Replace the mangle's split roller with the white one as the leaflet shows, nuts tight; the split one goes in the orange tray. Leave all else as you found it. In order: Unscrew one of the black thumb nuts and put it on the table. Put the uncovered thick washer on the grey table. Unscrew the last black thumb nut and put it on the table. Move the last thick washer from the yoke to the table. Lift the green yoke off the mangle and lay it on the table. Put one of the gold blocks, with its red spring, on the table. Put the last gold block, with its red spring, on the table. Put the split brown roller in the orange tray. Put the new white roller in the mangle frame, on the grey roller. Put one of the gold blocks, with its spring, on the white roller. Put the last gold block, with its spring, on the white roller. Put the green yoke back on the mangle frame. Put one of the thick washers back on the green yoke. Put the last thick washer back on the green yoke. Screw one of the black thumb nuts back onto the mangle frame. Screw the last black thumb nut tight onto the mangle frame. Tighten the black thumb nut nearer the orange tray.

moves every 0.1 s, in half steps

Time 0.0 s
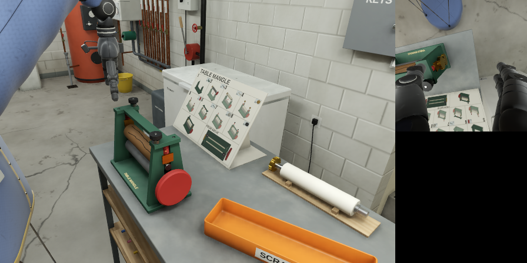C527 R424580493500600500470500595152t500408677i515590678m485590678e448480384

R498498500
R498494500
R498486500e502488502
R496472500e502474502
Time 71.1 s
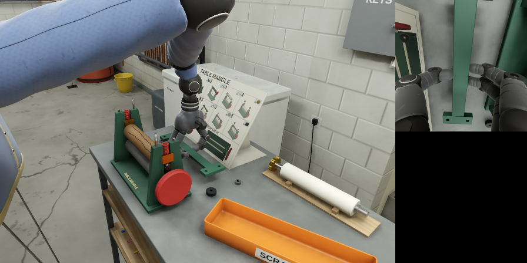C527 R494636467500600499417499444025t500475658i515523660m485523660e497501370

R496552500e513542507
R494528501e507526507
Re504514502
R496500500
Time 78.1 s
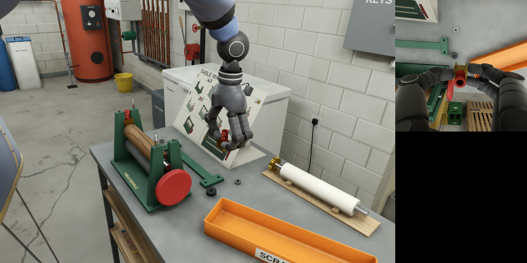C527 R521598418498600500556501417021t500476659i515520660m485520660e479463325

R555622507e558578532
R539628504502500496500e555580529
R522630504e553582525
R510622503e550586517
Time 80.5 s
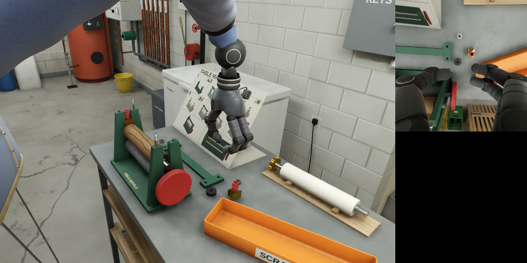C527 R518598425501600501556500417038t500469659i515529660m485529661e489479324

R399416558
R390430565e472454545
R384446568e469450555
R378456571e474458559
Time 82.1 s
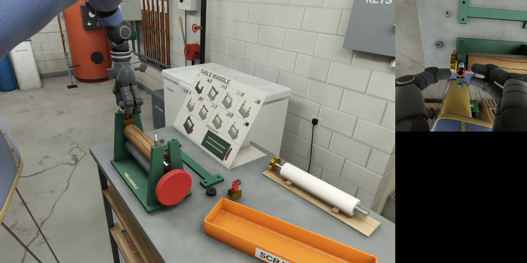C527 R440595472501600500556499417038t500469659i515529660m485529661e477468377

R496560500
R494534501
R496514500
hold
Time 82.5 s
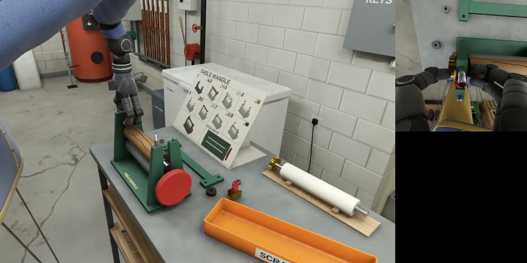C527 R440604472500600500556500417038t500469659i515529660m485529661e480473380

R498498500
hold
Rt500506500i500495500m500495500
hold
Rt500506500i500495500m500494500
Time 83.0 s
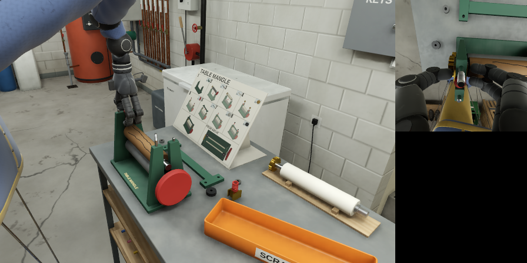C527 R440604472500600500556500417031t500473659i515526660m485526661e480473380

Ri500495500m500494500
Rt500502500i500495500m500494500
Rt500497500i500495500m500494500
Ri500498500m500499500
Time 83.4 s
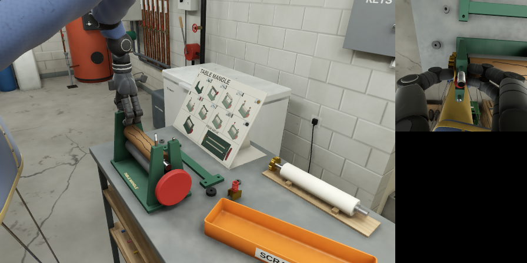C527 R440604472500600500556500417024t500474659i515521661m485520661e480473380

Rt500502499i500499499m500498499
Rt500506497i500497497m500496497
Rt500509496i500495497m500494496
Rt500507497
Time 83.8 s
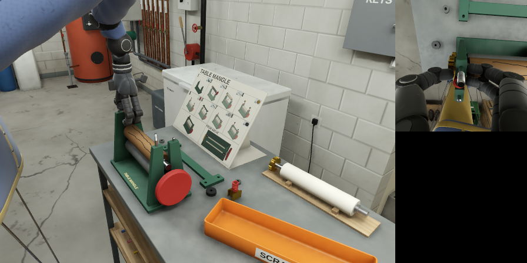C527 R440604472500600500556500417022t500475658i515520659m485519660e480473380

Rt500507497i500494498m500494497
Rt500507498m500494498
hold
hold
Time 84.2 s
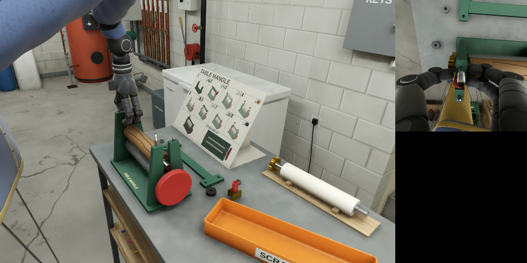C527 R440604472500600500556500417021t500476658i515520660m485519660e480473380

R498484502
R498466502
R496434500
R496408502e473448471
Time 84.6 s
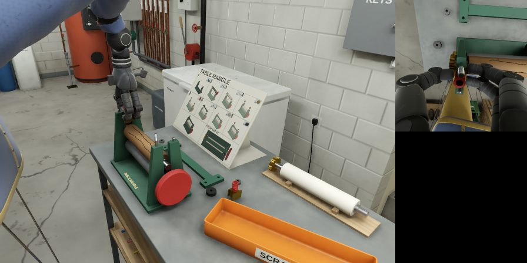C527 R440597472500600500556500417021t500476658i515520660m485519660e478470377

R499394508e465440471
R500398518
R506428542
R513466567
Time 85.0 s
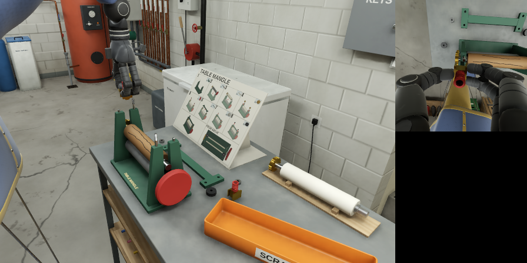C527 R440578475500600501556501417021t500476658i515520660m485519660e471459374

R517502593
R521524604
R520552597
R514576581
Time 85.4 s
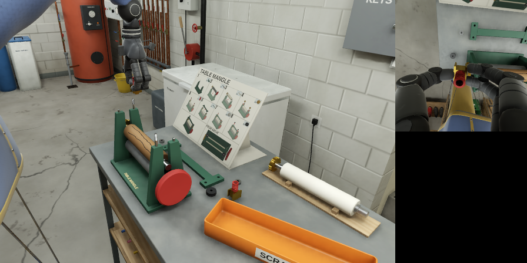C527 R445582495499600499556500417021t500476658i515520660m485519660e468464392

R510604561e508564576
R509620547
R505632534
R502632524
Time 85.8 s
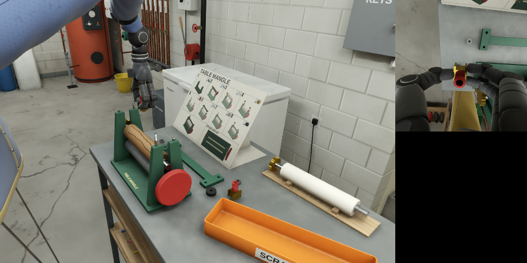C527 R448606506500600499556499417021t500476658i515520660m485519660e470479407

R499632514
R499626506
R498606500
R498580498
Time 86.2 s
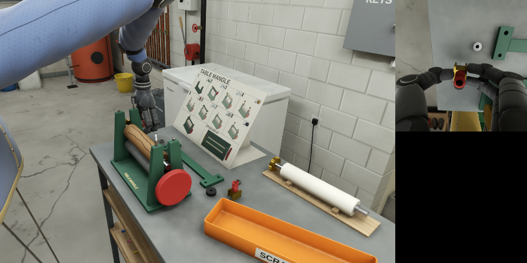C527 R448632509500600499556500417021t500476658i515520660m485519660e474495415

R496550498
R498528498e503518508
R498510498
hold
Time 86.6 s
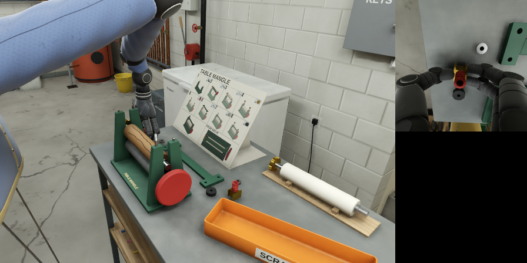C527 R448639508500600500556500417021t500476658i515520660m485519660e475499417

hold
hold
Rt500503499i500497499m500497499
R498496498t500500501i500499500m500499500
Rt500498500i500501500m500501500
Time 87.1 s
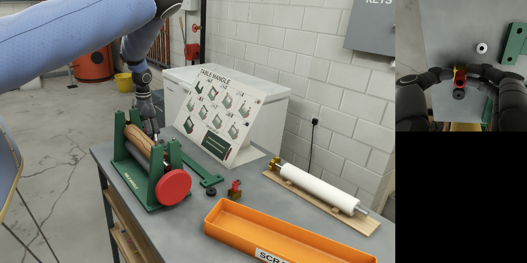C527 R448639508500600500556500417022t500475659i515520660m485520661e475499416

R498494500t500497500i500503500m500503500
R498474500t500497499i500504499m500504499
R498452500t500493500i500509500m500510500
R498442498t500495500m500509500
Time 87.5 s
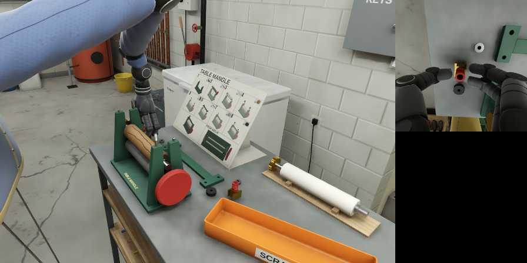C527 R448635508500600500556500417031t500471658i515525660m485524660e475496415

R498450498
R498470500
hold
hold
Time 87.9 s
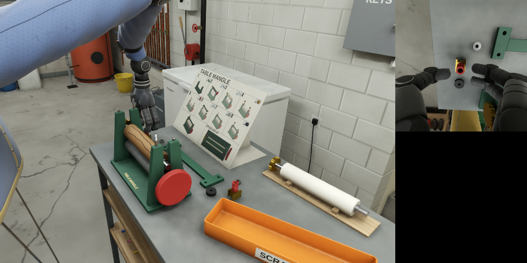C527 R448628508500600500556500417040t500467658i515530660m485531660e474492413

hold
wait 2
R498498498
R498498496
hold
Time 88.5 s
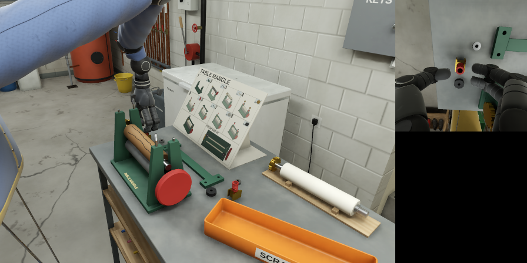C527 R448628508500600500556500417040t500467658i515530660m485531660e474492413

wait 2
Rt500498503i500503502m500502502
Rt500486513i500515512m500515512
Rt500466520i500537519m500537519
Rt500450515i500546516m500545516
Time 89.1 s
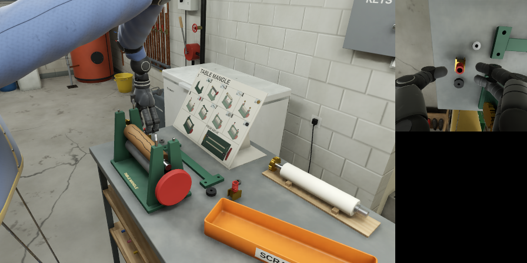C527 R448628508500600500556500417072t500452672i515547673m485547673e474492413

Rt500458505i500539506m500538506
hold
Rt500489498i500513498m500513498
hold
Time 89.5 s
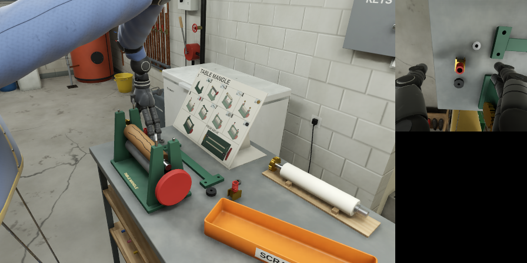C527 R448628508500600500556500417152t500410677i515586679m485586679e474492413

hold
R500468500t500509500i500490500m500490500
R500432498t500512500i500488500m500488500
R499394494t500510499i500489499m500489499
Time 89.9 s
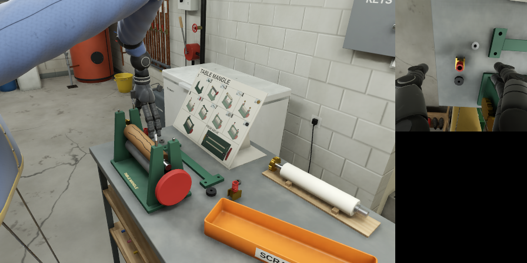C527 R448622508500600500556500417142t500416678i515581679m485581679e473488411

R499376488t500508499i500490499m500490499
R502366478t500507500i500488500m500489500e477418452
R503370466t500507500i500487500m500488500
R505386449t500507500i500487500m500488500
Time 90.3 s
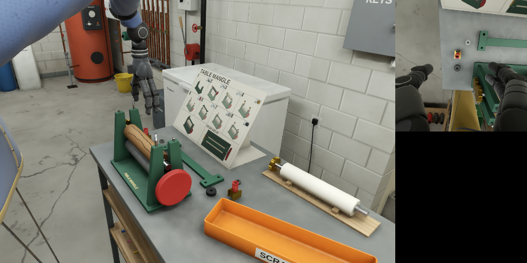C527 R449596503501600501556500417120t500426677i515568678m485568678e469472401

R511406431t500507500i500488500m500488500
R513442408498508502500t500507499i500488500m500488500
R515472392498524500500t500508499i500488500m500488500
R517494388498554500500t500509500i500488500m500488500e542504401
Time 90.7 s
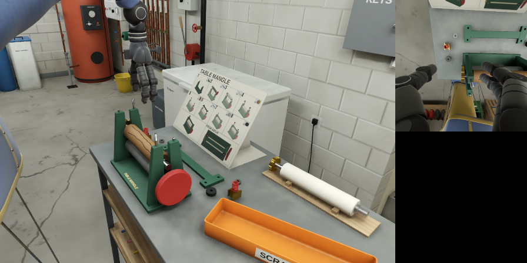C527 R451582489501600501552501415099t500433677i515555678m485555678e472464381

R515502392498582502500t500510500i500495500m500495500e545518405
R514510398496598502500t500510500i500495500m500495500e547528411
R512514404496600502500t500510500i500496500m500496500e544534417
R509520413498598500500t500510500e539536424
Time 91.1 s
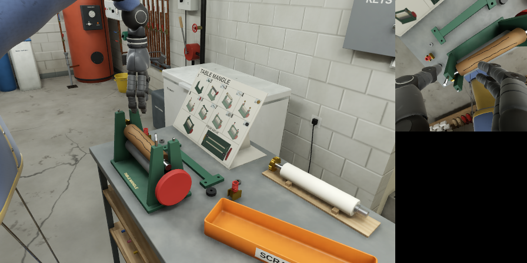C527 R455584464500600501487501401077t500447676i515545678m485546678e481468361

R509528413498598500500t500502500e537540424
R510540421498596500500t500502500e538546434
R508560437498588502500t500502500i500498500m500498500e538556456
R504574459498568500500t500508499i500495499m500495499
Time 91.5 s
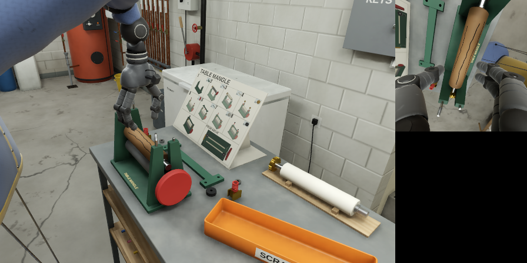C527 R457592447500600501427501432070t500451676i515543678m485544678e489477347

R500580482498536500500t500501500i500499500m500499500
R496568498t500501500i500502500m500501500
R496546502
R496524500
